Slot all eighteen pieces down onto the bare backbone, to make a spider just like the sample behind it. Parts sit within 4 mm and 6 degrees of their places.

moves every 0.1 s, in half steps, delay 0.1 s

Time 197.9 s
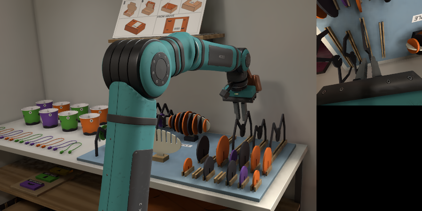C513 R573588551514597522416500554013

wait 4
R497498499
hold
hold
R497508499500500500505
R499520498
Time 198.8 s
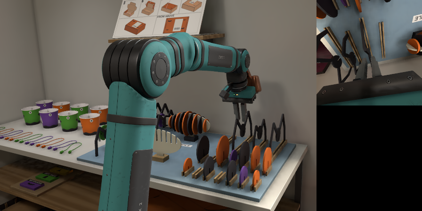C513 R573589551514597522416500554013

R499542498
R499556498
R499552498
R499538498
R499520498
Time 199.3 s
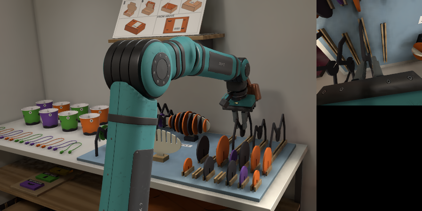C513 R573596551514597522416500554018

R499508498
hold
hold
hold
R499498498500500500482
hold
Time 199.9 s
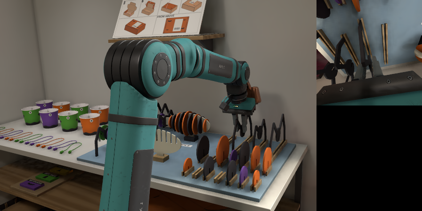C513 R573599551514597522416500554018

hold
hold
R499496498
R499482498
R499462498
R496426498
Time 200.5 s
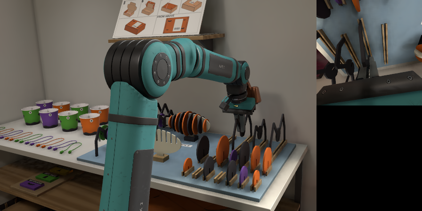C513 R573598551514597521416500554005

R490394499
R467376498
R441374499
R410390498
R385410498
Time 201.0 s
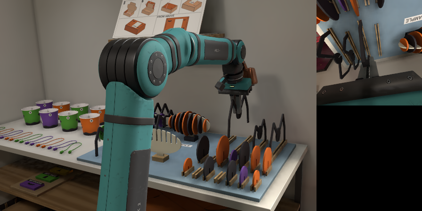C513 R568579551514597522416500554005

R368432497
R356448498
R352462499
R349472498
R349480498
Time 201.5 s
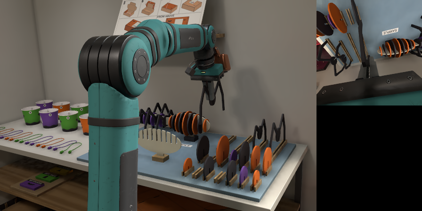C513 R542567553515597522416501554005

R349484498
R347488499
R347494499
R346496497
R348496496
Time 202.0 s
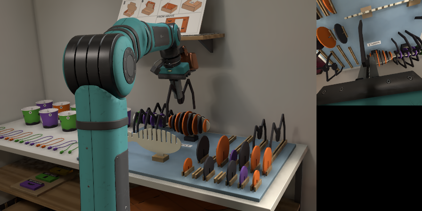C513 R513565555515597521416501554005

R348498496
R349500498
R349504498
R349510498
R351518497
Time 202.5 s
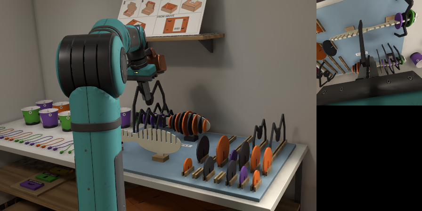C513 R483565557515597521416501554005

R354528497
R367540496
R385554498
R416566497
R443572498
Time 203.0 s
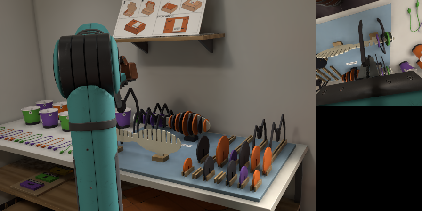C513 R457572558515597522416501554005

R467562498
R485550496
R493532497
R499520496
hold
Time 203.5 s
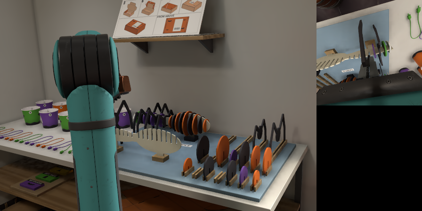C513 R451584559514597521416500554005

hold
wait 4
R503496498
hold
hold
R502504496
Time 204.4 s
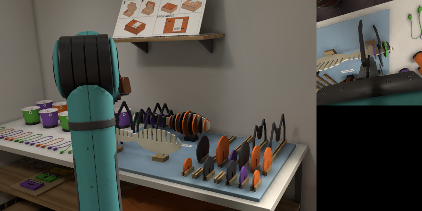C513 R452584559514597521416500554005

R501514497
R501524497
R501530497
R501536497
R501540497
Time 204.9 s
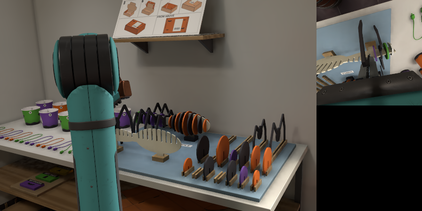C513 R452588559514597521416500554005

R501544497
R501546497
R501538497
R501530497
R502516496
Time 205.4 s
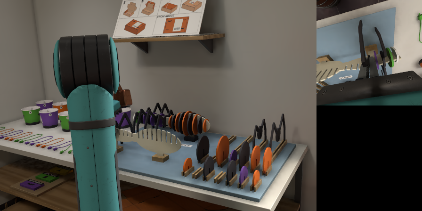C513 R452597559514597522416500554005

hold
hold
hold
R502498496500500500510
R502498496500500500508
hold
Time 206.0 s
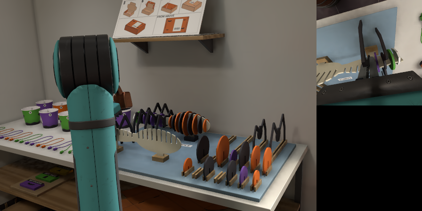C513 R452599559514597522416500554005

hold
R501496497
R501482497
R501462497
R502428499
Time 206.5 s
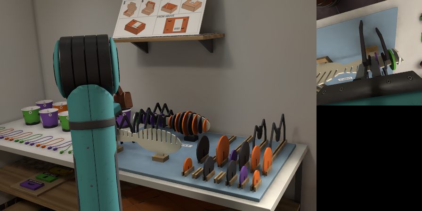C513 R452598558514597522416500554013

R505400497
R519386489
R540390480
R573408468
R599428457
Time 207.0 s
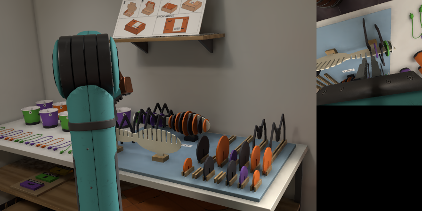C513 R454582557514597522416500554013

R622448449
R632462442
R638476440
R640484439
R642492438
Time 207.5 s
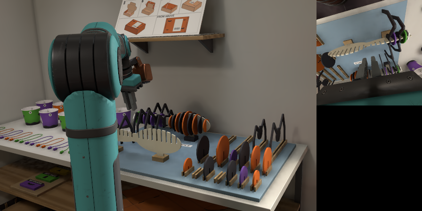C513 R475571547513597522416499554013

R640494439
R639496438
R640496439
R642498438
R640500439
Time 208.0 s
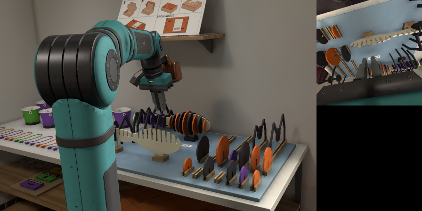C513 R502571535513597522416499554013

R640506439
R640512439
R638520440
R636530440
R631542443
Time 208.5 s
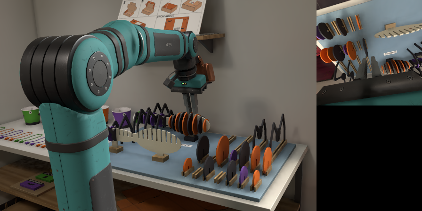C513 R525572523513597522416499554013

R623556446
R606572453
R585584462
R560594474
R538594484
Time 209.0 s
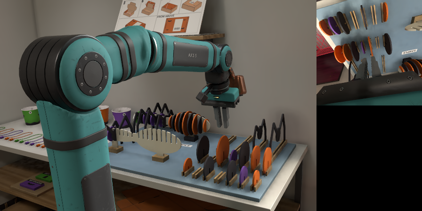C513 R550583511513597522416499554013

R519580492
R508558494
R502532496
hold
R499504498
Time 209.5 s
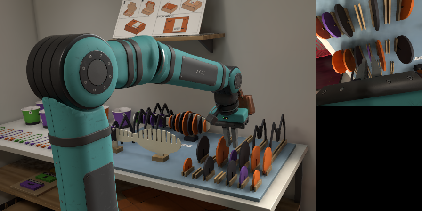C513 R555598509514597522416500554013

hold
hold
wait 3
R496498501
hold
hold
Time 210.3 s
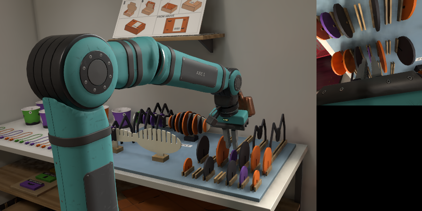C513 R555599509514597522416500554013

hold
hold
R499508498500500500506
R499520498
R499532498
R499538498
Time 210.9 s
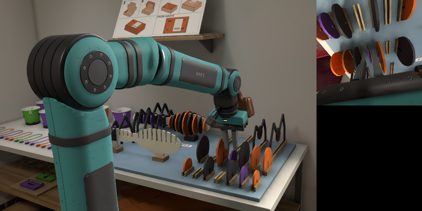C513 R555600509514597522416500554019

R499534498
R499528498
R499516498
hold
hold
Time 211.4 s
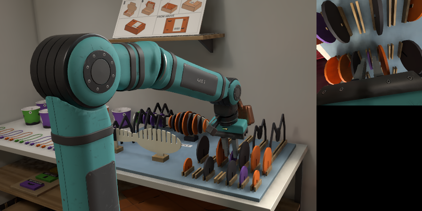C513 R555606509514597522416500554019

hold
hold
R499498498502500499482
hold
hold
R499498498500500500500
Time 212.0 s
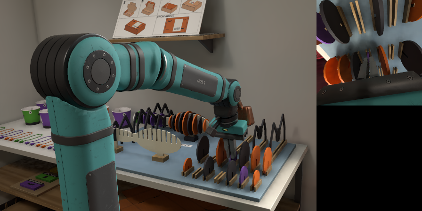C513 R555607509514597522416500554004

R499490498
R499474498
R499442498
R500404500
R497374499
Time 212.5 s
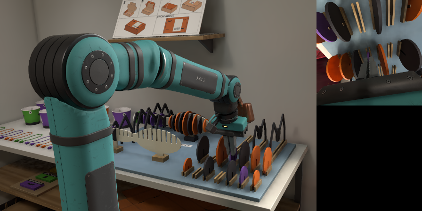C513 R555603509514596522416500554004

R492358503
R474360508
R446374520
R416398533
R388426544
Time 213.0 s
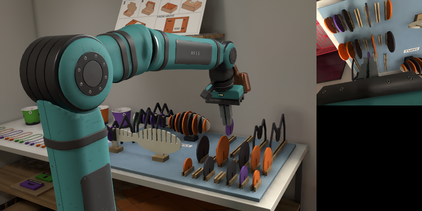C513 R551577511514596522416500554004

R370450551
R358470555
R354484555
R352496556
R352504556
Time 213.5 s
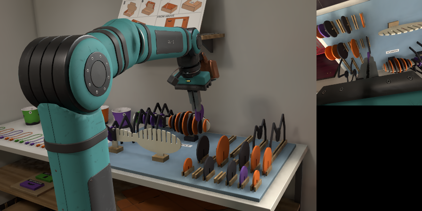C513 R526569523515596522416501554004

R352510556
R353512558
R353516558
R353518558
R355520557
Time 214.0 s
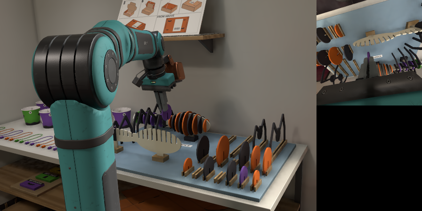C513 R502571534515596522416501554004

R354518555
R354518555
R357518556
R360516553
R377518547
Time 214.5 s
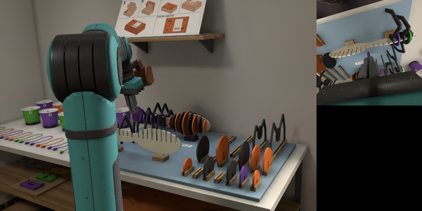C513 R472575548515596522416501554004

R402518537
R433522526
R463524513
R482522505
R494516499
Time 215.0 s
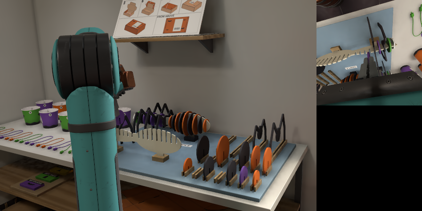C513 R456579556515596522416500554004

R499510498
hold
hold
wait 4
R504496495
hold
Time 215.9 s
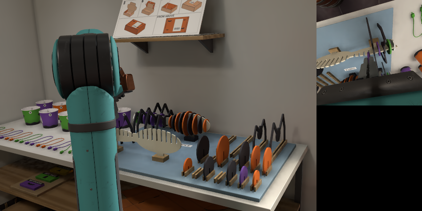C513 R455581556514597522416500554004

hold
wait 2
R501506497
R502514499
R502524499
R502530499
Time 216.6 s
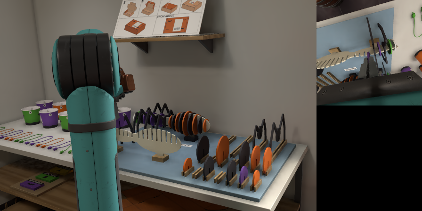C513 R456582556514596522416500554004

R501536497
R501542497
R501548497
R501548497
R501540497
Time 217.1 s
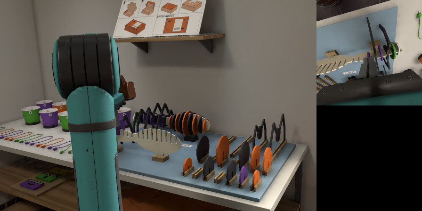C513 R456589556514596522416500554004

R501530497
R502516496
hold
hold
hold
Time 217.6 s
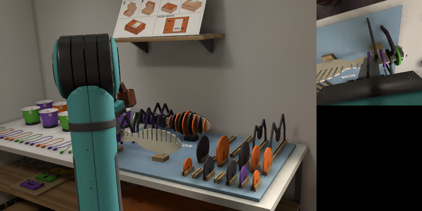C513 R456596556514596522416500554004

hold
hold
hold
hold
hold
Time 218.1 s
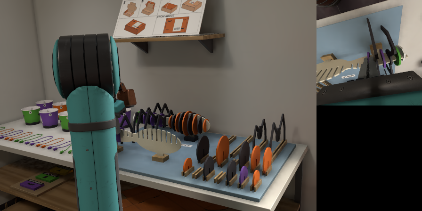C513 R456596556514596522416500554004

hold
hold
R502498496500500500510
R502498496500500500509
R502498496
hold
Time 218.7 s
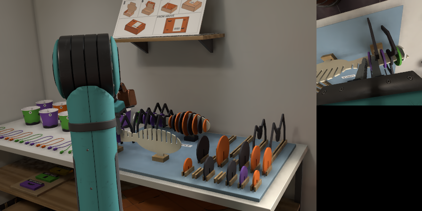C513 R456596556514596522416500554014

R501490497
R501474497
R501446497
R501414497
R512396497
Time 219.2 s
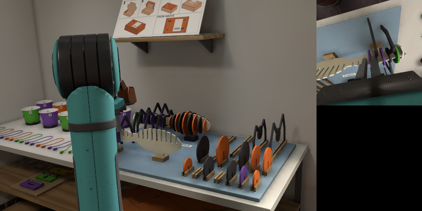C513 R456592556514596522416500554013

R530394494
R562408492
R596430488
R624452487
R641470484
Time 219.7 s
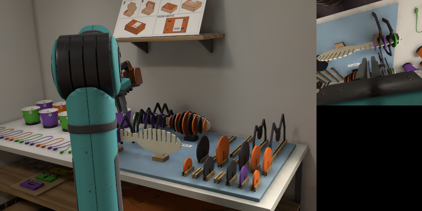C513 R465575554514597522416500554013

R647486483
R649496481
R649502481
R649506481
R649506481
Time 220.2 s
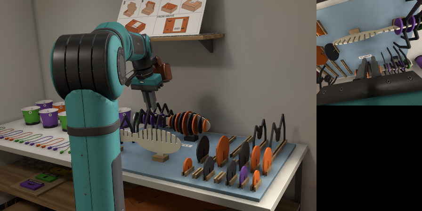C513 R493573550513597522416499554013

R651508480
R652508482
R652508482
R650508483
R649506481
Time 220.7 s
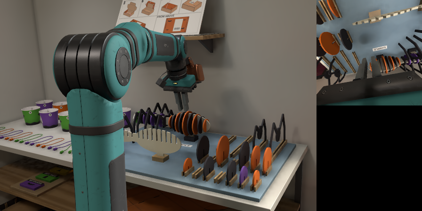C513 R520575546513597522416499554013

R649506481
R650508483
R650508483
R650508483
R650508483
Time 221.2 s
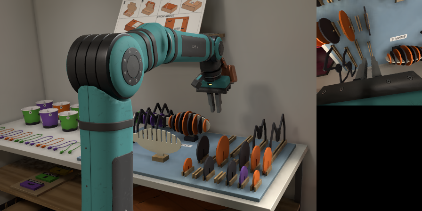C513 R551577541513597522416499554013

R649508481
R647508483
R647508483
R644510485
R637516485
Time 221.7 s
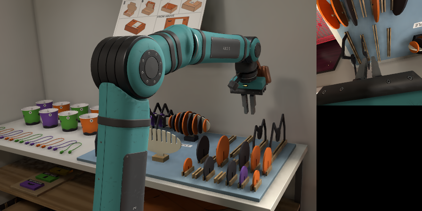C513 R577578537513597522416499554013

R616526487
R589534488
R558538492
R530538494
R512532497
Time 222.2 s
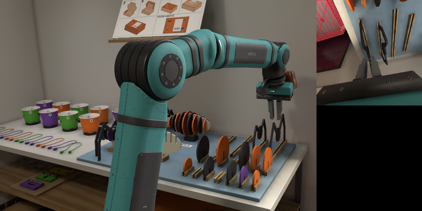C513 R600584534514596522416499554013

R502522499
hold
R497504499
hold
hold
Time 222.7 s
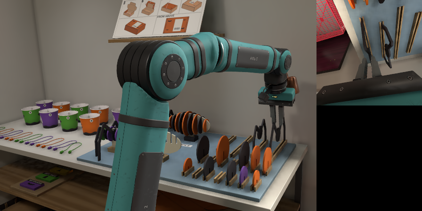C513 R601588533514596522416500554013

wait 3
R497498499
R496498501
hold
hold
R497496499
hold
hold
R499508498500500500505
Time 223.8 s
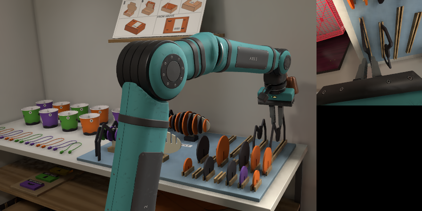C513 R600589534514596522416500554013

R499520498
R499542498
R497554499
R497552499
R497538499
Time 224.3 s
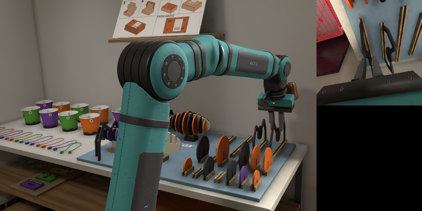C513 R600595534514597522416500554018

R499522498
hold
hold
hold
hold
R497496499500500500482
